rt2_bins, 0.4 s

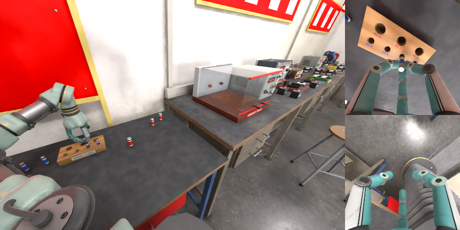R 422 -208 960, 0 -1 -100, -100 3 0, 50, tips 0 -33 146, 29 16 147, -28 17 147. L 168 701 889, 0 0 -100, 75 67 0, 8, tips 0 10 145, 12 -7 145, -10 -6 146. Base. Head 40 30. Camera 102 69 1300, 66 55 -51, 64 -77 0

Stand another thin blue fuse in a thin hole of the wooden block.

0 128 128 128 128 128 128 166 128 128 128 128 128 128 128 128 128 128 128 121 128 128 128 246 128 128 128 128 128 128 128 128 128 128 128 128 128 128
